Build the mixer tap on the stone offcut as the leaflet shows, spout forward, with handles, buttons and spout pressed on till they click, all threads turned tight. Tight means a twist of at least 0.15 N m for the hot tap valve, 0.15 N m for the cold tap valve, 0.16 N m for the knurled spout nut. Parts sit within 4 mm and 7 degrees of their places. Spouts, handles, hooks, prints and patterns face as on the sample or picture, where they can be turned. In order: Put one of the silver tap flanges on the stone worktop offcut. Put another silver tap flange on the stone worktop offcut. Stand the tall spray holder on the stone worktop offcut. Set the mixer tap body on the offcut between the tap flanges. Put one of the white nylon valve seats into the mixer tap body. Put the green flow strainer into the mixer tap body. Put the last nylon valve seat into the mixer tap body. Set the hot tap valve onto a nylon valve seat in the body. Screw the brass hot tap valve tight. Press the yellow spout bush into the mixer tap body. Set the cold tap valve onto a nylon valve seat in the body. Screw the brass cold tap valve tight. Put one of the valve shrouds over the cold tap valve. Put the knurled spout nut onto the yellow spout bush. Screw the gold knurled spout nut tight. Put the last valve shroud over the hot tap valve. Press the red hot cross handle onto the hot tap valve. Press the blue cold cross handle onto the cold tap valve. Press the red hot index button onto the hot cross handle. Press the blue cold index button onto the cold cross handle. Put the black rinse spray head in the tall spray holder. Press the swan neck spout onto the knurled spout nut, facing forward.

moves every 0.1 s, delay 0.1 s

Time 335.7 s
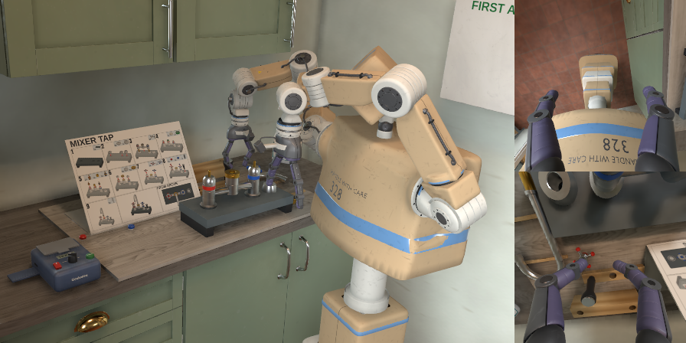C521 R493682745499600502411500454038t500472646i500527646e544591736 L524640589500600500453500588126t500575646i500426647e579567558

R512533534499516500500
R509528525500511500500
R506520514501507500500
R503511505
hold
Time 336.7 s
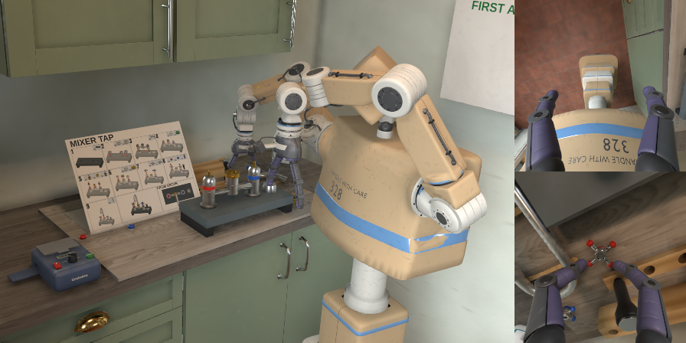C521 R497699759500600500403500476038t500472646i500527647e543601741 L524640589500600500453500588126t500575646i500426647e579567558

R501518499t500502499i500497499
R502516499500501500500t500508498i500488497
R502511499t500504499i500495499
R502505500t500509498i500487497
Rt500496502i500505502
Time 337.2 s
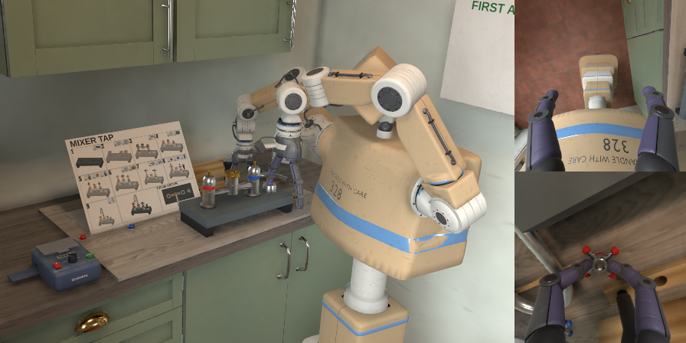C521 R497707759501600500403501476021t500480645i500518645e540606742 L524640589500600500453500588126t500575646i500426647e579567558

R501499499i500506502
Rt500500501i500499500
Rt500511496i500485495
Rt500518493i500474489
Rt500502499i500499500
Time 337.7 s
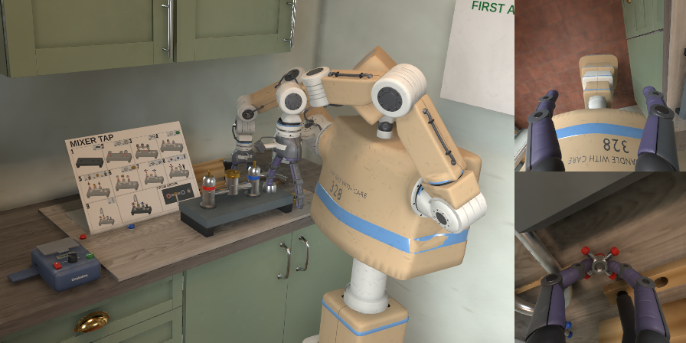C521 R497708759500600500403500476019t500481645i500517645e540606743 L524640589500600500453500588126t500575646i500426647e579567558

Rt500508498i500490497
Rt500515494i500480491
Rt500519493i500474488
Rt500517493
Rt500518493i500474488
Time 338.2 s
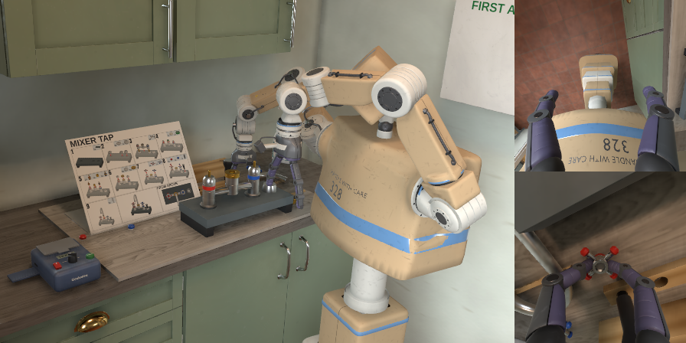C521 R497708759500600500403500476018t500483645i500517645e540606743 L524640589500600500453500588126t500575646i500426647e579567558

hold
hold
R501492499
R501485498500499501500
R499475492498495502500
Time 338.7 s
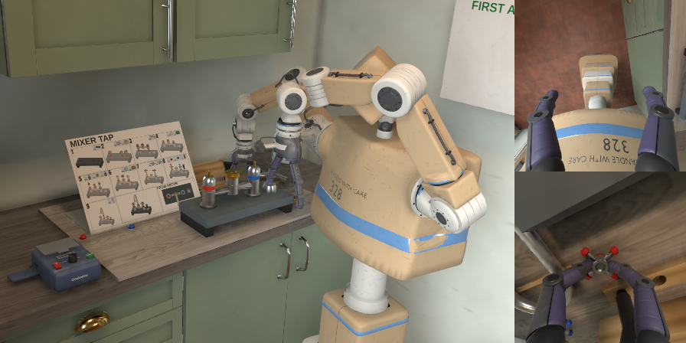C521 R497706759500600500403500476017t500483645i500517645e540605742 L524640589500600500453500588126t500575646i500426647e579567558

R496467485497492502500
R492463477497488502500
R489461472496485503500
R488461469496483504500
R488462468496481504500
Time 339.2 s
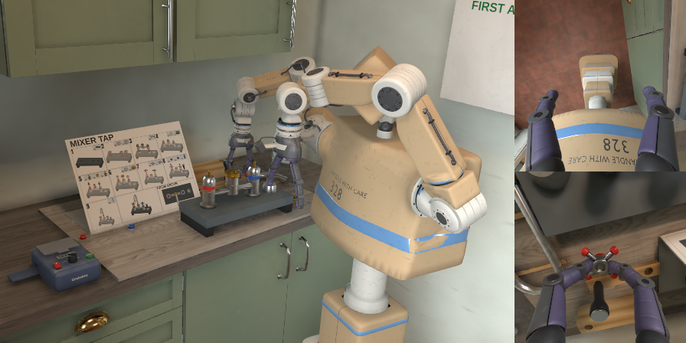C521 R492688748496600495410494457017t500483645i500517645e545597740 L524640589500600500453500588126t500575646i500426647e579567558

R488463467497480504500
R488463466498479504500
R489463466499478503500
R490463466500478502500
R491465464501478502500
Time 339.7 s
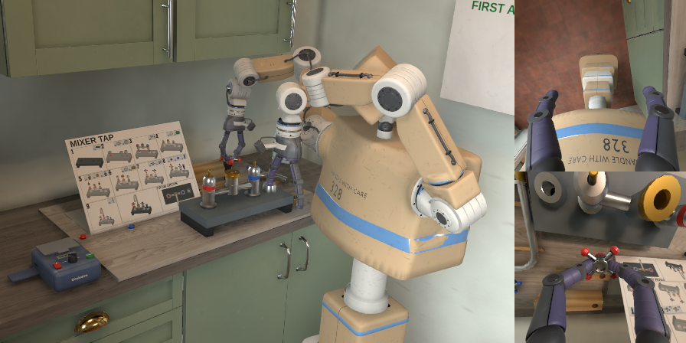C521 R485668730493599490434488426017t500483645i500517645e545588734 L524640589500600500453500588126t500575646i500426647e579567558

R491469461502478501500
R489474458503479500500
R486479455504480500500
R485483453504481499500e471487479
R484486454504483498500e469488475
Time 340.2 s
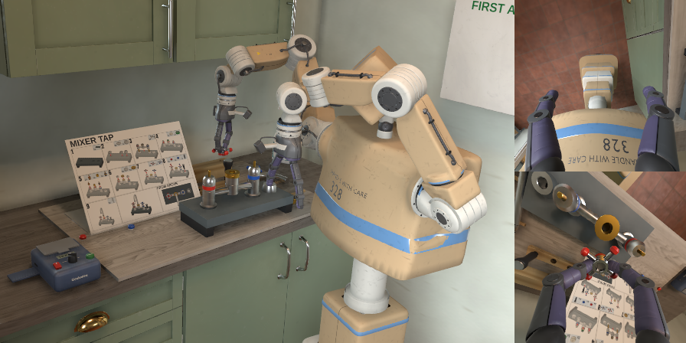C521 R478654708496600495468493405017t500483645i500517645e538577724 L524640589500600500453500588126t500575646i500426647e579567558

R485491456504486498500e469491474
R487497462503489499500e471497479
R492502474501493499500e478502488
R497505487500496500500
R500503495
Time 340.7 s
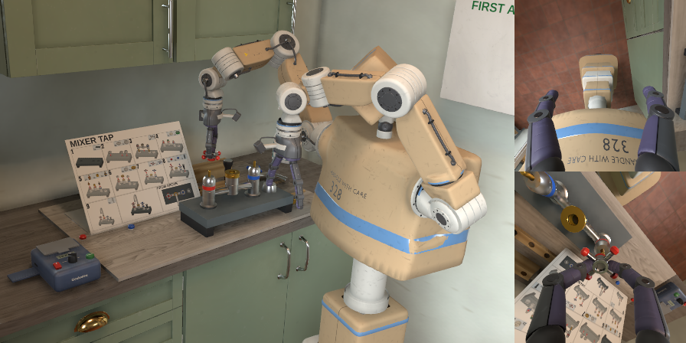C521 R472653689500600501489501401017t500483645i500517645e523573712 L524640588500600500453500588126t500575646i500426647e579567558

hold
hold
hold
R501500500
R501502500500501500500
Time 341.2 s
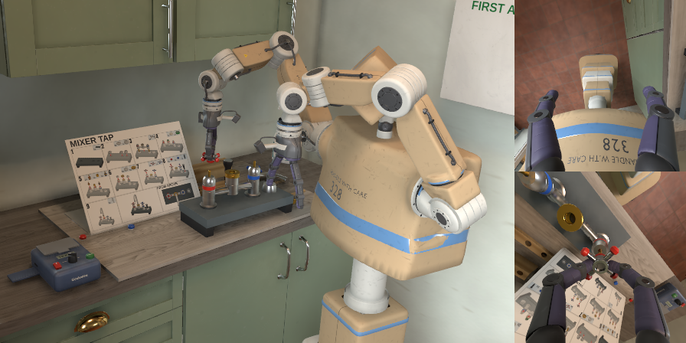C521 R471654688500600500490500401017t500483645i500517645e522574712 L524640589500600500453500588126t500575646i500426647e579567558

R501503500500502500500
R501503499500502500500
R501503499500502500500
R501503499500502500500
R501504500500502500500
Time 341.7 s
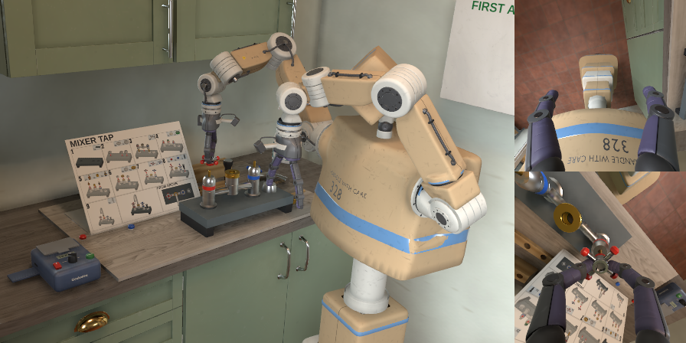C521 R471656688500600500486500401017t500483645i500517645e521575713 L524640589500600500453500588126t500575646i500426647e579567558

R501504500500503500500
R502504500
R502503499500502500500
R502503499
R502504499
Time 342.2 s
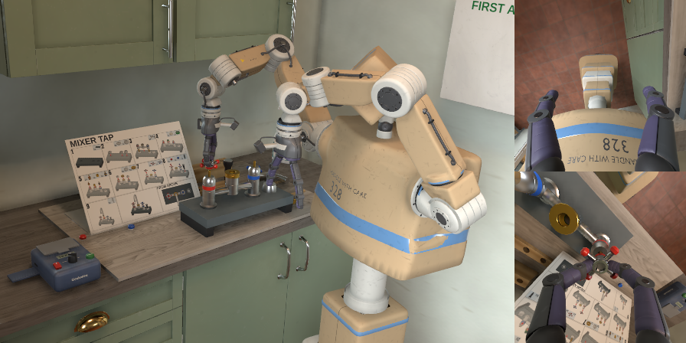C521 R471659688500600500482500402017t500483645i500517645e519576714 L524640589500600500453500588126t500575646i500426647e579567558

R502504500
R501504500
R501504500
R502503499
R502503499
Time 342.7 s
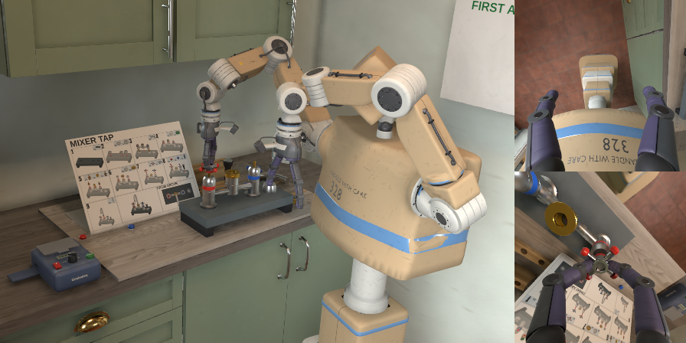C521 R471663689500600500482500402017t500483645i500517645e518578715 L524640589500600500453500588126t500575646i500426647e579567558

R502503499
R502502500
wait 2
Rt500513495i500479492
R501499499t500504499i500493498
Rt500499500i500501500
Rt500497500i500503500
hold
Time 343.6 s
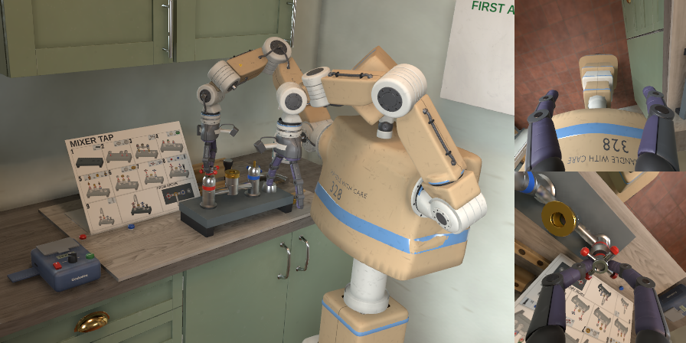C521 R471664688500600500482500402022t500480646i500519646e517579715 L524640589500600500453500588126t500575646i500426647e579567558

hold
R502498500i500499500
R503493500t500499500i500501500
R504488499i500501501
R503486499
R503487499t500504500i500497501
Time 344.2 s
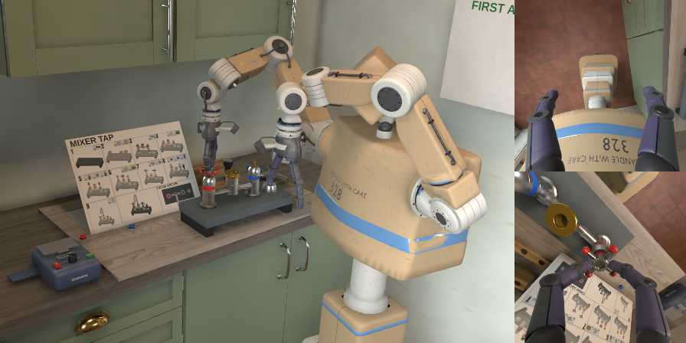C521 R471662688500600500482500402025t500479646i500521646e518578715 L524640589500600500453500588126t500575646i500426647e579567558

Ri500496500
Rt500504500i500495500
Rt500504500i500495500
R501500500t500504500i500495500
Rt500504500i500495500
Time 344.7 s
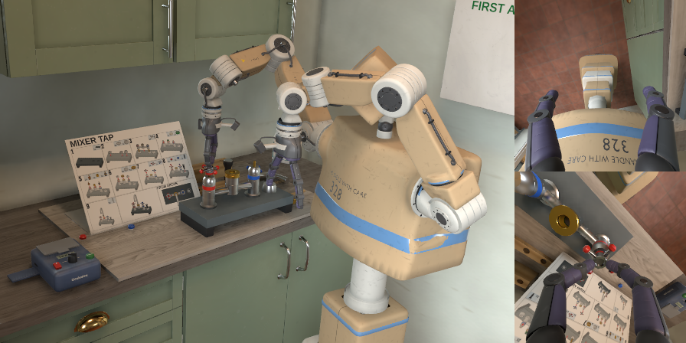C521 R471659688500600500482500402014t500484646i500515647e520577714 L524640589500600500453500588126t500575646i500426647e579567558

Rt500504500i500495500
R502499499t500504500i500498500
R502500500t500504500i500500499
R502502500t500504500
R502504500t500504500
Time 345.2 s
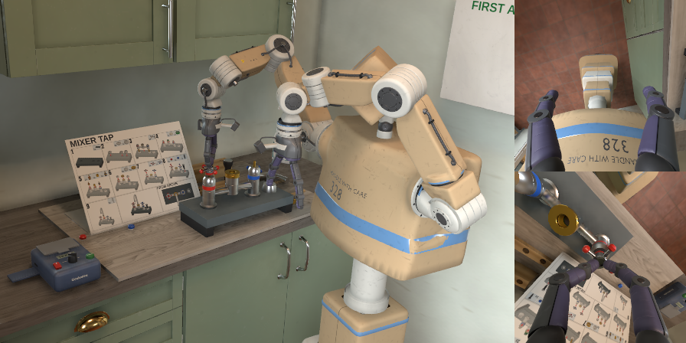C521 R471660688500600500482500402006t500490646i500513647e519577714 L524640589500600500453500588126t500575646i500426647e579567558

R502507499t500504500
R502510499t500504498i500491497
R502512499t500504498i500489496
R501512499t500505498i500488496
R502512499t500506498i500487495
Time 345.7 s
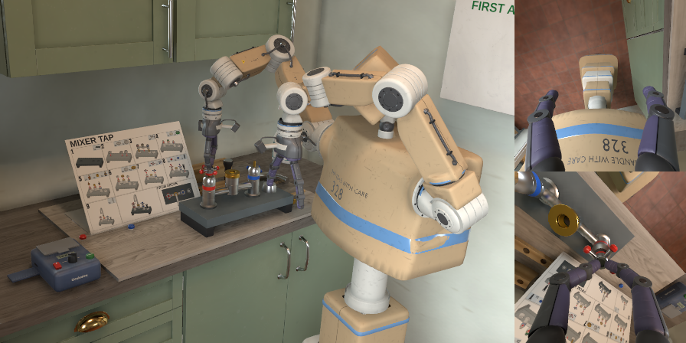C521 R471661688499600501482500402005t500492644i500515646e519577715 L524640588500600500453500588126t500575646i500426647e578567558

Rt500507498i500486495
Ri500485494
Rt500509498i500484494
Rt500510497i500482493
R502508499
R502503500t500510496i500480492
R502499500t500511496i500479491
R503493501t500507497i500481491
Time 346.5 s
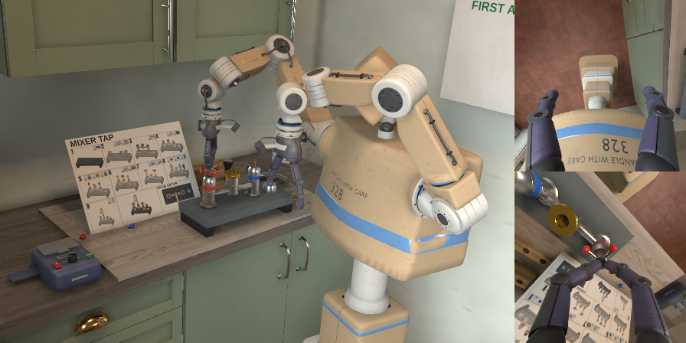C521 R471661688500600500482500402000t500498643i500511645e519577714 L524640589500600500453500588126t500575646i500426647e578567558

R504487501t500507496i500481490
R504486500t500496503i500501501
Rt500511494i500479489
Rt500525483i500461471
Rt500498502i500498501
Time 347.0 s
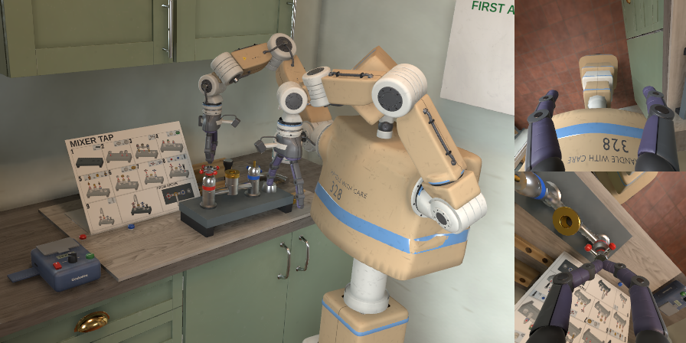C521 R472657688500600500482500402000t500497644i500509645e520576714 L524640589500600500453500588126t500575646i500426647e579567558

Ri500499502
R502498500t500497502
Ri500496500
R501497500t500514492i500478488
R501494500499500501500t500517490i500474484
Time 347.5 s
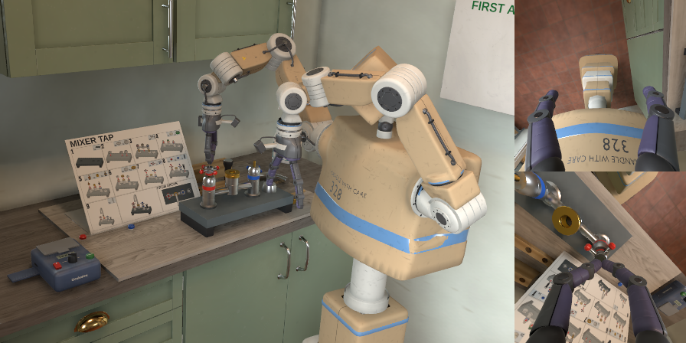C521 R471657688500600500482500402000t500494646i500509647e520575714 L524640589500600500453500588126t500575646i500426647e579567558

R500490501497500503500t500504496i500489492
R500488502496500504500t500485500i500510499
Rt500475501i500522501
Ri500522503
Ri500515502
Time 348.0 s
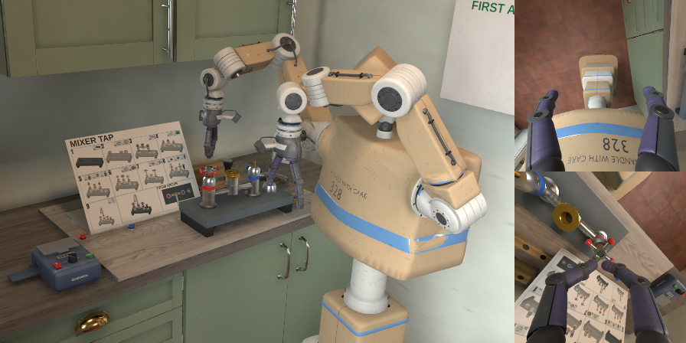C521 R471653689496600496482495402014t500483645i500514645e524576716 L524640589500600500453500588126t500575646i500426647e579567558

R501498499
B498500500
B490498500
Rt500501501 B476494499
Ri500499500 B462491499
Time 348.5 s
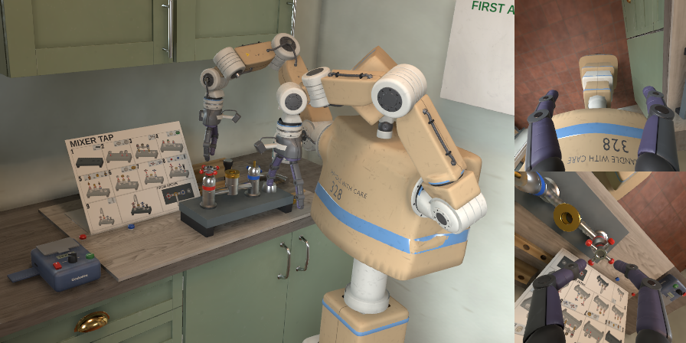C521 R471653689497600496482496402041t500471646i500528647e525576717 L524640589501600500453500588126t500575646i500426647e580567559

Rt500501500 B452489499
B446488498
B444488498
B449489499
R500499497 B459491499
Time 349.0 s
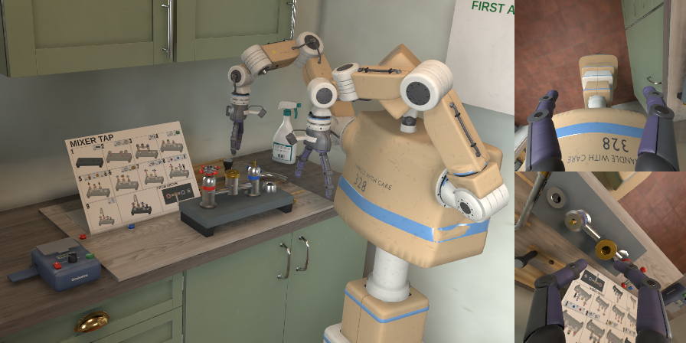C521 R493653708496600496482495402039t500472646i500528647e546576735 L546640608500600500454500589126t500575646i500426647e600567576

B471493499
B486497499
hold
hold
hold
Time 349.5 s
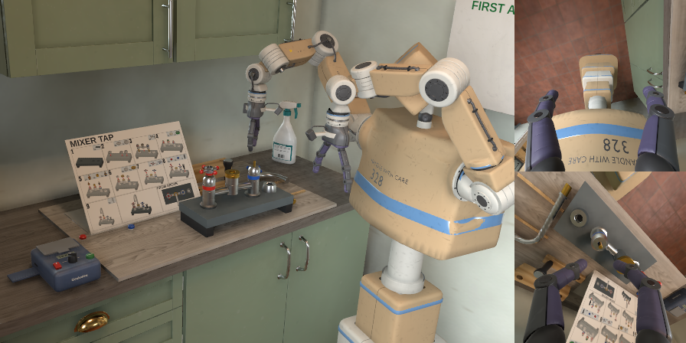C521 R503653717496600496482495402039t500472646i500528647e556576743 L556640616500600500454500589126t500575646i500426647e610567584

hold
hold
hold
hold
hold
